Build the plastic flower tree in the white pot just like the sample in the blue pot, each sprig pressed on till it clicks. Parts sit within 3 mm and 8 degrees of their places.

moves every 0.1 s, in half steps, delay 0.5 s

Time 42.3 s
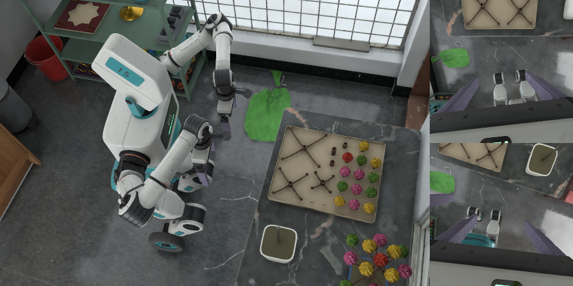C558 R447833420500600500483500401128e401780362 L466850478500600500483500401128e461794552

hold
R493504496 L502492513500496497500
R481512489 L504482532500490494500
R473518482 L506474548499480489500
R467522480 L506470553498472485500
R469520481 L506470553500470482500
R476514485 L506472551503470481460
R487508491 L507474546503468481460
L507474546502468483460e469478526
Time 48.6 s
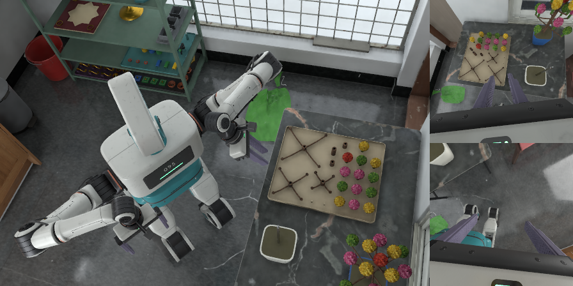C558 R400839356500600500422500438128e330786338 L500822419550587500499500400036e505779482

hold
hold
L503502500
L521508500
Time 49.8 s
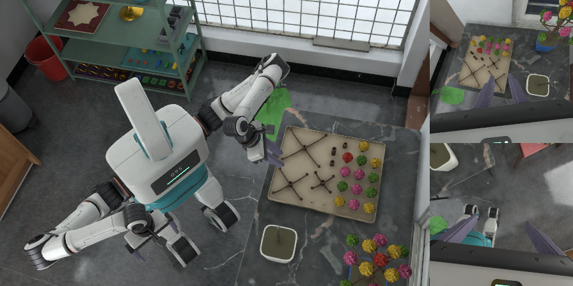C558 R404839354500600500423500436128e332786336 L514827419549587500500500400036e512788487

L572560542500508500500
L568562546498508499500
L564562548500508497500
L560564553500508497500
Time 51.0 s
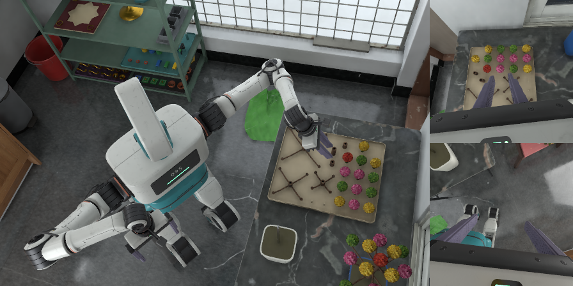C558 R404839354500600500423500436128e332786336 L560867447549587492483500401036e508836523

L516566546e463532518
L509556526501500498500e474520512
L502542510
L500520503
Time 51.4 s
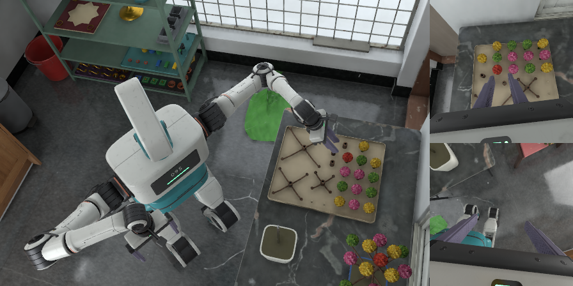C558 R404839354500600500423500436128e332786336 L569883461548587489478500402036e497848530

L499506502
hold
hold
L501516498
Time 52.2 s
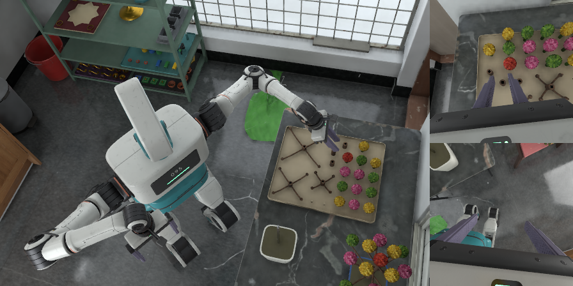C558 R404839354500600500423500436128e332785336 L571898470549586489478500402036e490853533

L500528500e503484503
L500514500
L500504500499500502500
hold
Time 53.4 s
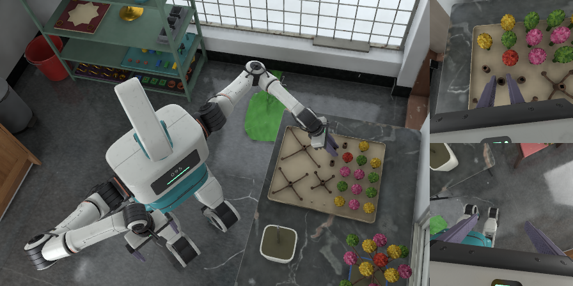C558 R404839354500600500423500436128e332785336 L572910469549587489478500402017e491848535

L498476499
L497450495
L484432476e511496494
L472424457e524492484
L462424443
L454430434502498501500
L454436428
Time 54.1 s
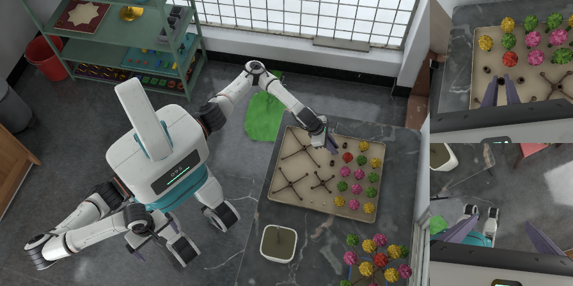C558 R404839354500600500423500436128e332785336 L571905469549587489478500402017e491847535

L451438425
L451440425499498502500
L449442424
L449444424500498500500
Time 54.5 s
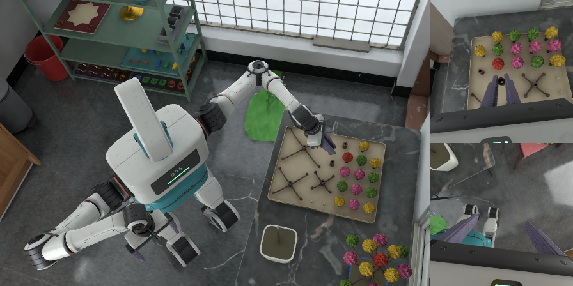C558 R404839354500600500423500436128e332786336 L563889457549587490479500402017e498843531

L449446424500498500500
L448446423e535420427
L448446423499498502500e527420420
L448446423e518424415
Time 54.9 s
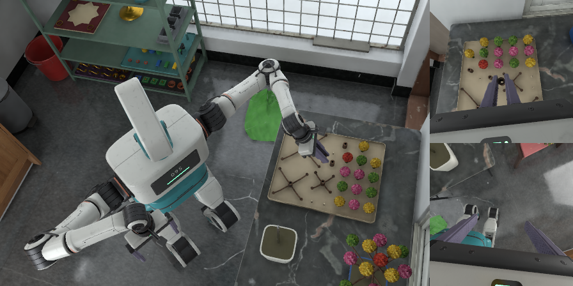C558 R404839354500600500423500436128e332786336 L553875440549587490480500402017e510831520

L446452421499498502500e511428411
L448450420e501430408
L448450420
L448450420500498500500
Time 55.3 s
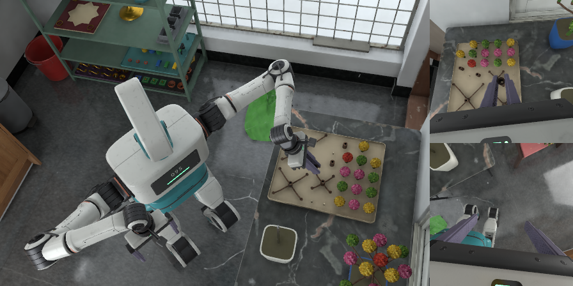C558 R404839354500600500423500436128e332785336 L541863423549586491482500402017e518815503

L448452420
L446454419
L446456419497500500500e466456414
L445458417e457460415
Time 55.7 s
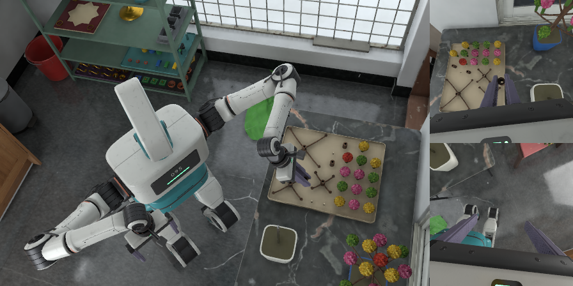C558 R404839354500600500423500436128e332786336 L530852406549587492484500401017e519799483

L445460417e455468415
L446472421500500500500e453478420
L454486431
L473510455
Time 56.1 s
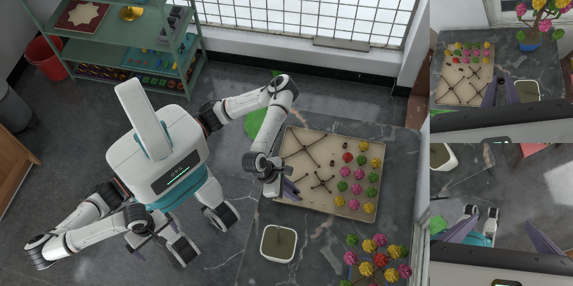C558 R404839354500600500423500436128e332785336 L518842388549587493485500401017e514788462

L489526482
L498522496
hold
L500500500
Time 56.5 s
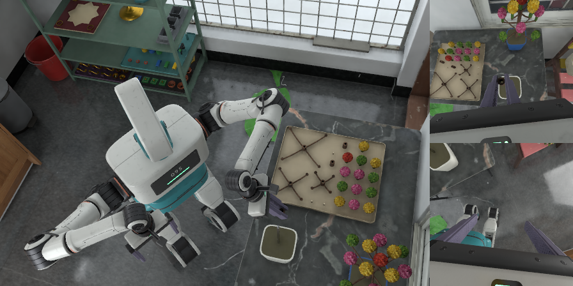C558 R404839354500600500423500436128e332786336 L507835370549587494486501401017e503783443

hold
hold
hold
L502506501498500499500
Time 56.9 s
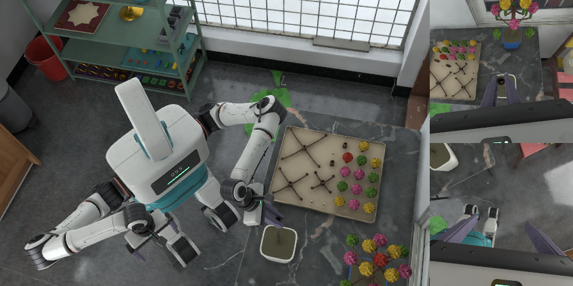C558 R404839354500600500423500436128e332786336 L505839368549587493486500401017e503784441

L502514501
L500518500
L500518500
L500520500
L500520500
L500520500
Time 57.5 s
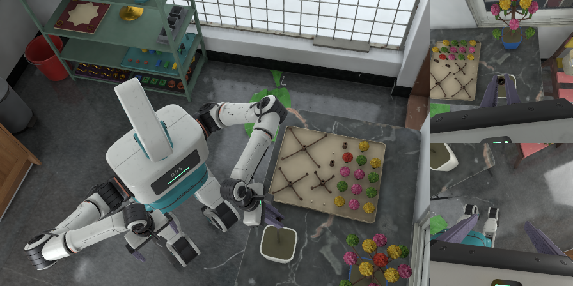C558 R404839354500600500423500436128e332786336 L505840368550586492485499401017e504785441

L500520500
hold
hold
L500500500
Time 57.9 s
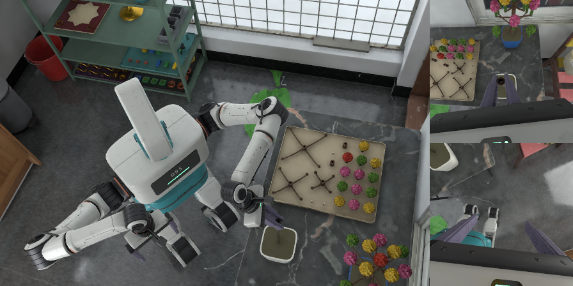C558 R404839354500600500423500436128e332786336 L505845368550586492485499401017e505786441

hold
L500506500
L500532500
L500558500
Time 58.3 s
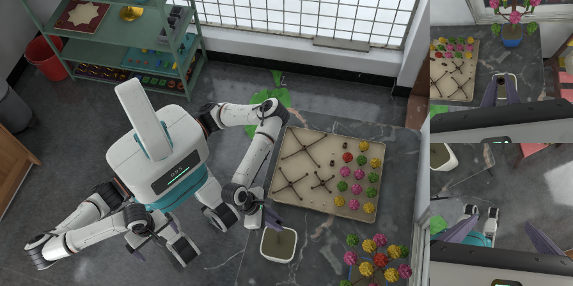C558 R404839354500600500423500436128e332786336 L505847368550586492486499401017e505787440

L502570501
L502574501
L500574500e509524487
L500572500e506522487
L500572500
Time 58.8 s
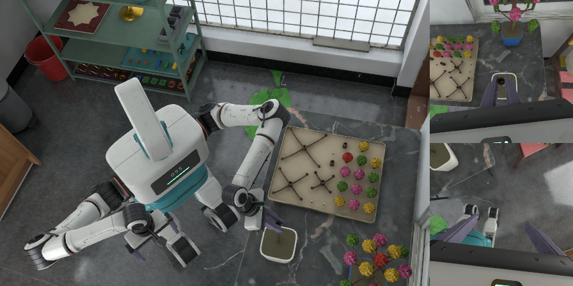C558 R404839354500600500423500436128e332786336 L505854368550586492486500401017e507790439

L502574501
L500572500
L500568500
L500548500
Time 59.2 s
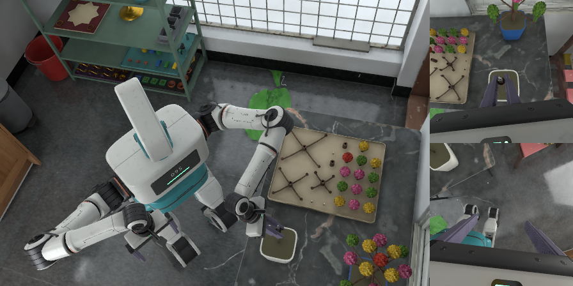C558 R404839354500600500423500436128e332786336 L505870368550586492486499401017e509795436

L500522500500500500515
L500506500
hold
hold
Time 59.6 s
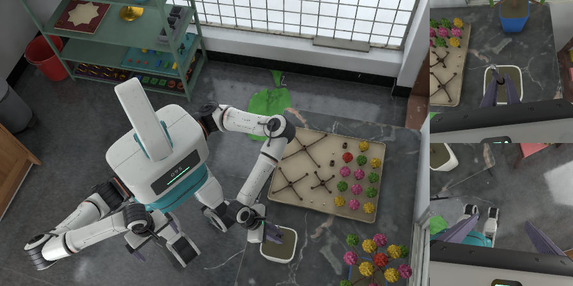C558 R404839354500600500423500436128e332786336 L505886368550586492486500401017e510803433

hold
hold
L486480504
L469458505
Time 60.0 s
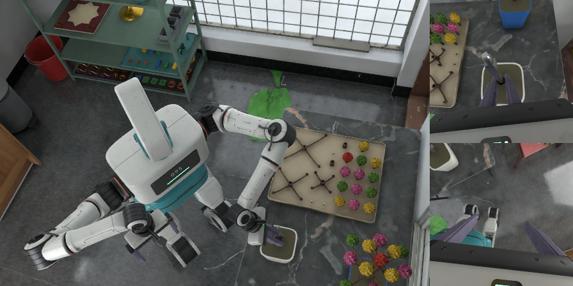C558 R404839354500600500423500436128e332786336 L505889368550586492486500401032e510804432

L452436506
L450426512
L478430534
L514446557e518466561
L546468572500502500500e536480587
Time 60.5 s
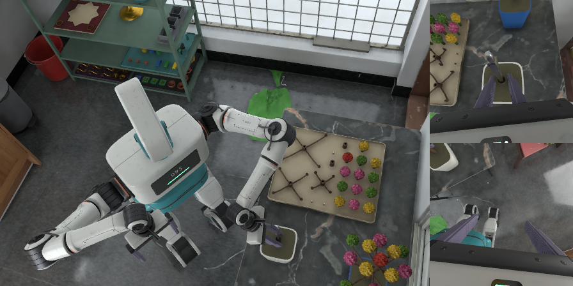C558 R404839354500600500423500436128e332786336 L502884369550586492486499401032e509802432

L564488579502504501500e545500600
L568502583502504501500
L567508585501504498500
L562510584501504498500
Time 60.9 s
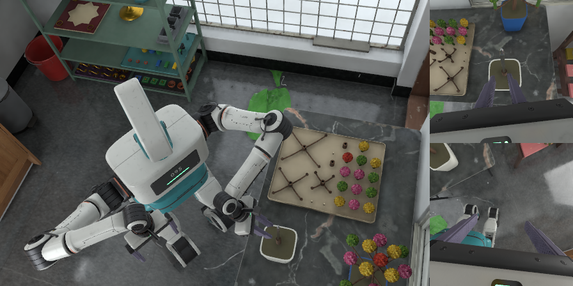C558 R404839353500600500423500436128e332786336 L497870376550586492485499401032e509794439

L560514587503504500500
L558518588503504500500
L554522590501504498500e501554623
L550524592501504498500
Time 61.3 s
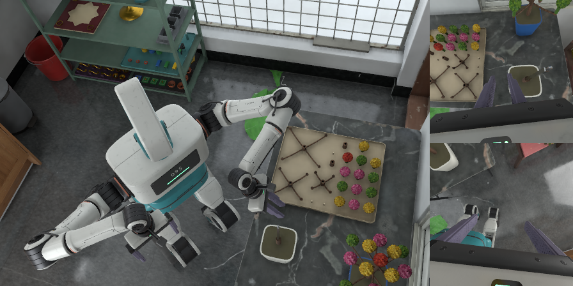C558 R404839354500600500423500436128e332786336 L511869394549586490482499402032e518797463

L547524592500504500500
L543528593500504500500
L542530595501504498500
L536532595503504500500
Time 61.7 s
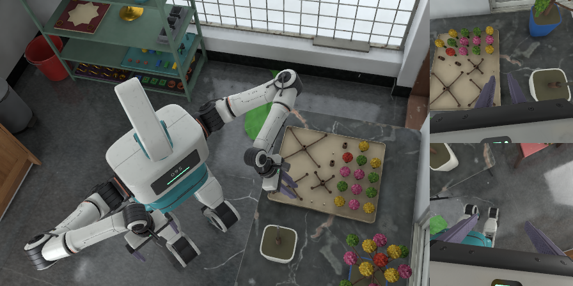C558 R404839354500600500423500436128e332786336 L524873413549587488478499403032e521808490

L532534597503504500500e411610590
L529536597501504498500e396606577
L524540598e387590563
L520542599501502498500e382570551
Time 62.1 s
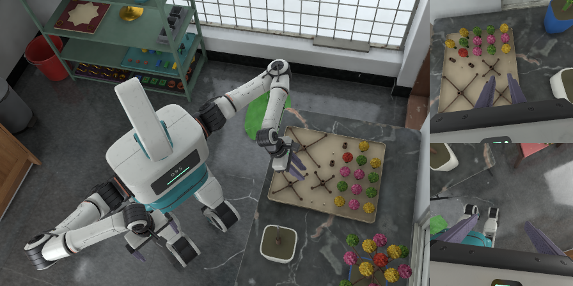C558 R404839354500600500423500436128e332786336 L533879434548587486474499404032e512829517

L515542595e384554539
L509544590
L504542578e406500529
L502540549503500500500e444472525
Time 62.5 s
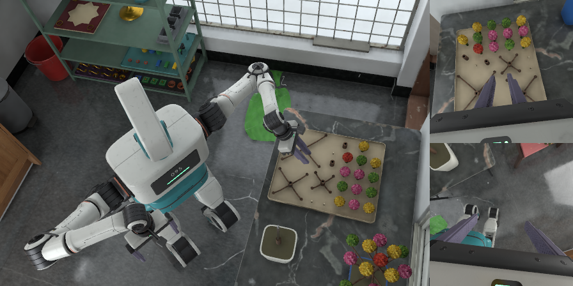C558 R404839354500600500423500436128e332786336 L539887455547587484470499404032e489852535

L500536521e476464519
L499522504e491480511
hold
hold
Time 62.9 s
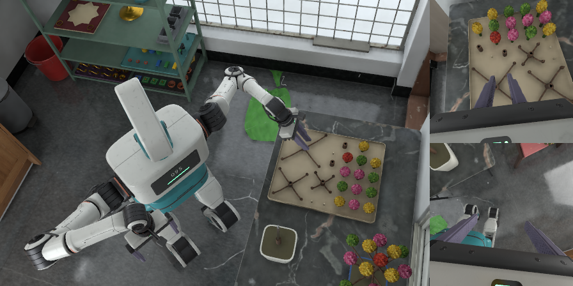C558 R404839354500600500423500436128e332786336 L541897475548587484470499405032e465859542

L500514500e500484506
L501530498e503472508
L500538500e502468510
L500538500e503472508
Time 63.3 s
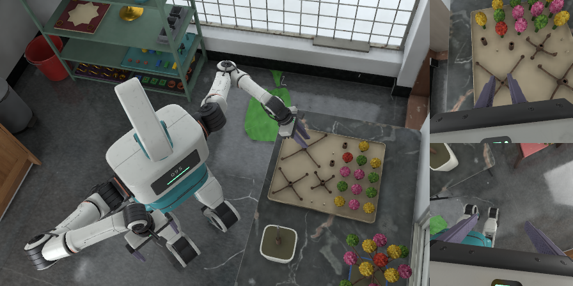C558 R404839354500600500423500436128e332786336 L541902478547587485469500405032e461854545

L500534500e506478505
L500526500e505486504
L500514500e502490504
hold
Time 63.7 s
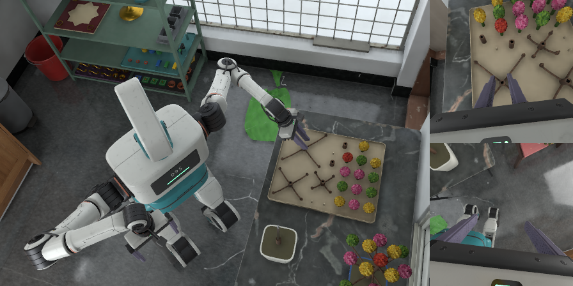C558 R404839354500600500423500436128e332786336 L541907477547587485470500405032e462850546

hold
L500500500500500500468
hold
hold
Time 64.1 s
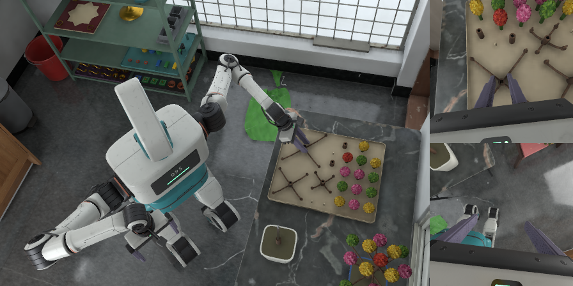C558 R404839354500600500423500436128e332786336 L541913478548587485470500405032e463846547

hold
hold
hold
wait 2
L500474500
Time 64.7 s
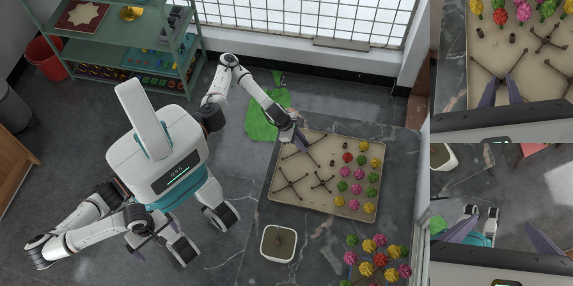C558 R404839354500600500423500436128e332786336 L541913478548587485470500405017e463846547

L501448493
L502432473500500500500e528494495
L508422451e558498485
L510420434e586492474
L506424423e600482465
L502428419500498500500e606476452
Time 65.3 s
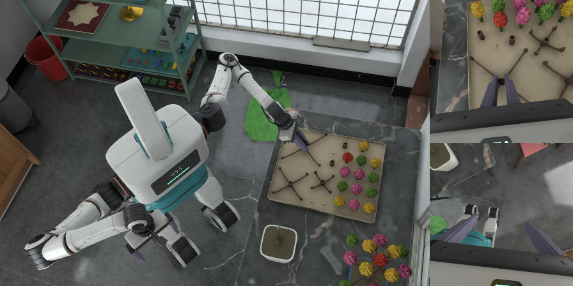C558 R404839354500600500423500436128e332786336 L541907477548587485469500405017e464844547

L499430416e606470439
L497434415
L494436413
L490438411500498500500
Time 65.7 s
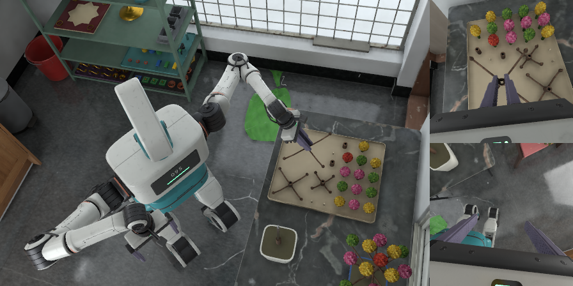C558 R404839354500600500423500436128e332786336 L543890463548587485469500405017e481842542

L485440410
L483440410
L477442411
L474444411
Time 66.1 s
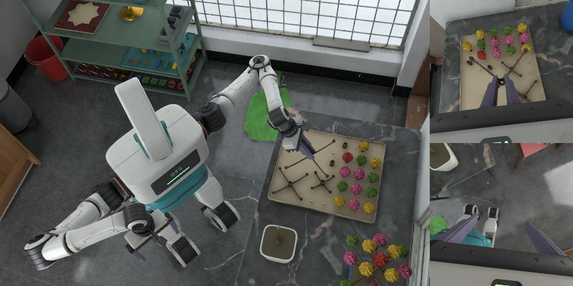C558 R404839354500600500423500436128e332786336 L542875445548587485471500404017e503834527

L471446411500498500500e529440400
L467448410
L463448412
L457452412
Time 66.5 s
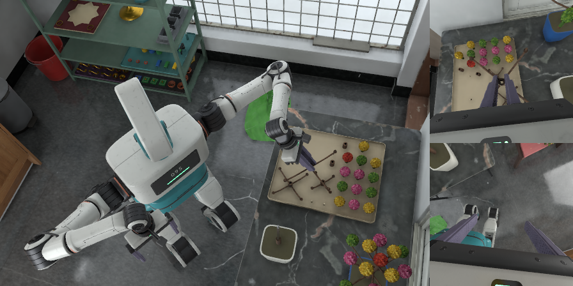C558 R404839354500600500423500436128e332786336 L539862425548587486472500404017e518822506

L454456412497500500500e484436409
L452458413e469424417
L446460416498500499500e460430418
L440466416e460450412
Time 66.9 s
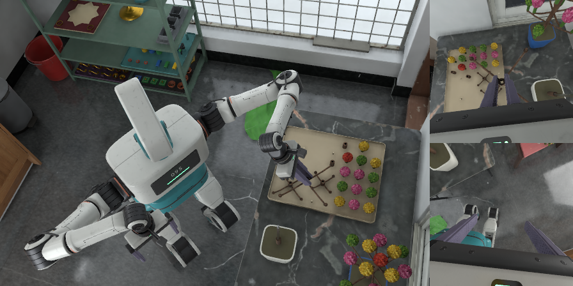C558 R404839354500600500423500436128e332786336 L531850405548587487473501404017e523809483

L436472418e453454417
L437484426e450456427
L440498437e457472436
L462518461
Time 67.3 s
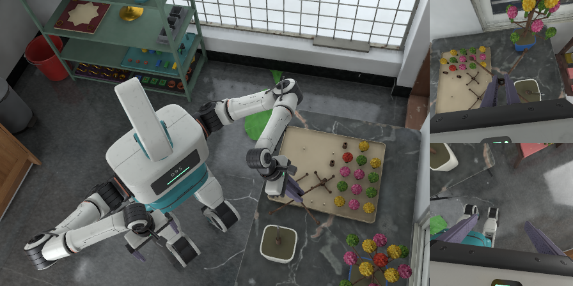C558 R404839354500600500423500436128e332786336 L521841386548587487474501404017e517795463

L486532485
L497522497499500502500
hold
hold
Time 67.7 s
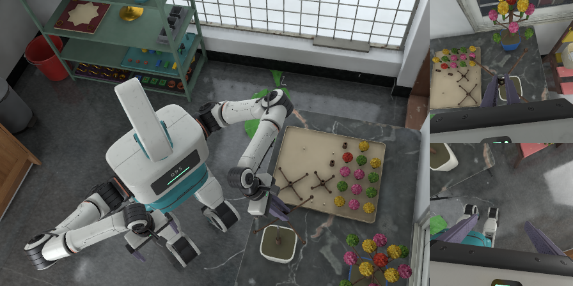C558 R404839354500600500423500436128e332785336 L507837370549587487474501404017e507786445

hold
L503508500
L503516500
L502520501
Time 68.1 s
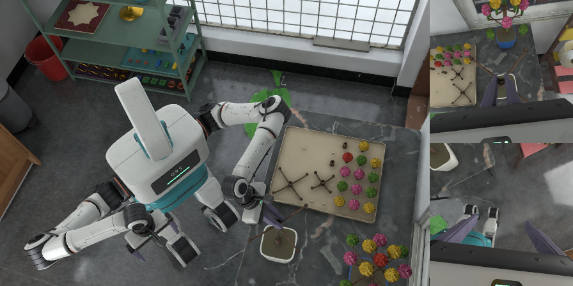C558 R404839354500600500423500436128e332785336 L505841368548587487474500403017e507787443

L502518501
L500518500
L500520500
L500520500
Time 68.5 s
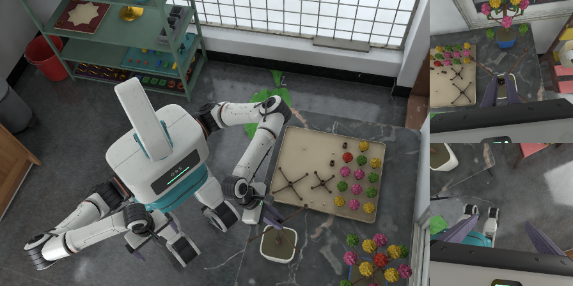C558 R404839354500600500423500436128e332785336 L505843368548587487474500404017e508788443

L500518500
L500512500
hold
hold
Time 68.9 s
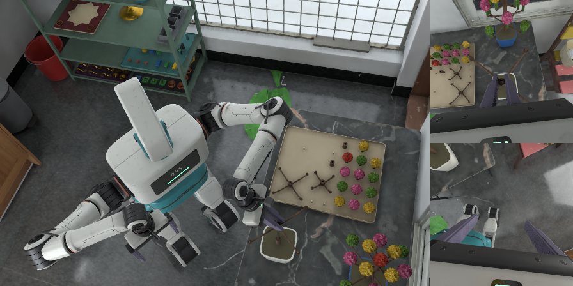C558 R404839354500600500423500436128e332785336 L505847368548587487474500404017e509790443

hold
L500526500
L500554500
L501566498
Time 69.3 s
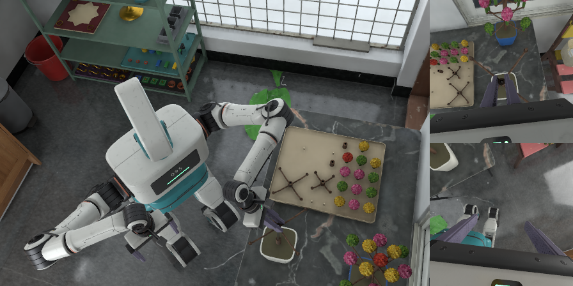C558 R404839354500600500423500436128e332785336 L505850368548587487474500404017e509791442

L500564500
L502564501
L502566501
L500564500e504520490
L500560500
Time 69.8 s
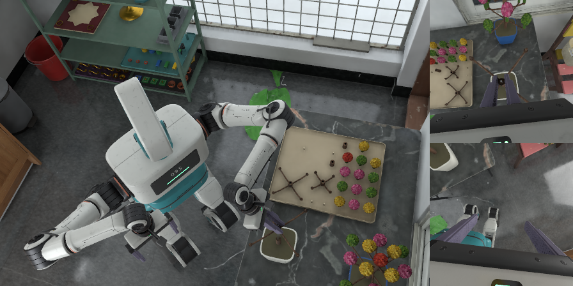C558 R404839354500600500423500436128e332785336 L505857368548587487474500403017e511795441

L500542500
L500522500500500500513
hold
L500502500
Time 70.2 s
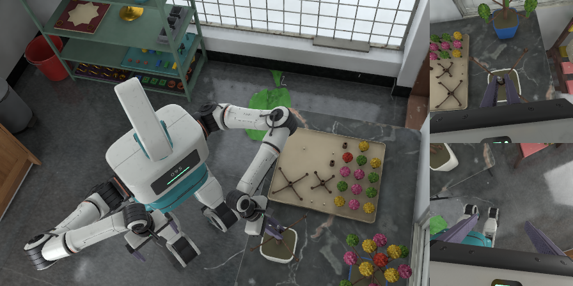C558 R404839354500600500423500436128e332786336 L505872368548587487474500404017e512800439

hold
hold
hold
hold
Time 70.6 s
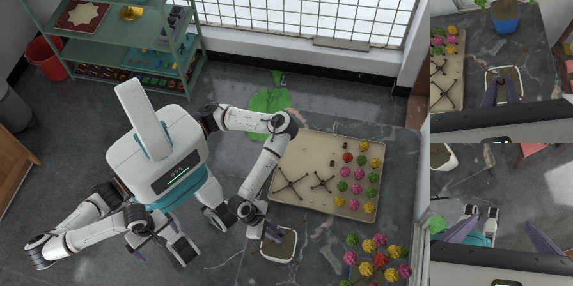C558 R404839354500600500423500436128e332786336 L505879368548587487474500403017e513803437

L483486504
L467468511
L456454523
L463448534
L503464551
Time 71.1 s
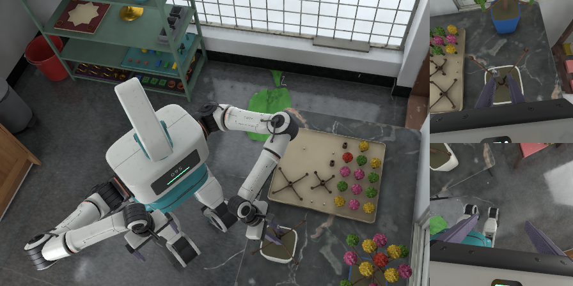C558 R404839354500600500423500436128e332786336 L505879368548587487474500403030e513803437

L548488563502500501521
L575504566502498504500
L582512561
L582514558503498503500
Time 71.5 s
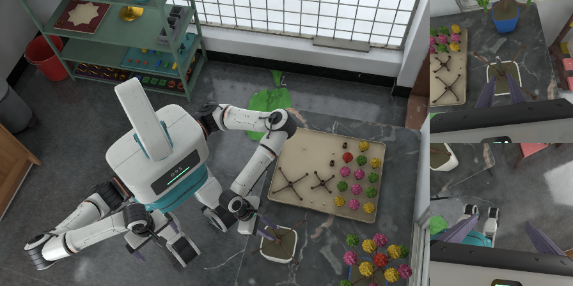C558 R404839354500600500423500436128e332786336 L497870372548586487474500404030e511797439

L580516557e523526589
L582520555500498503500e514526587
L583520554500498503500
L583520554
